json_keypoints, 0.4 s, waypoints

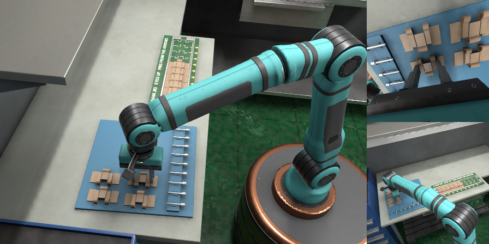R 724 223 26, 0 0 -100, 99 -11 0, 40. Camera 684 813 896, -7 -68 -73, -100 6 5
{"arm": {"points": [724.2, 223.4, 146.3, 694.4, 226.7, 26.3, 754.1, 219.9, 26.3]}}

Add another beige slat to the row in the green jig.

{"arm": {"points": [720.3, 205.3, 178.7, 695.2, 208.7, 58.8, 745.3, 202.8, 58.7]}}
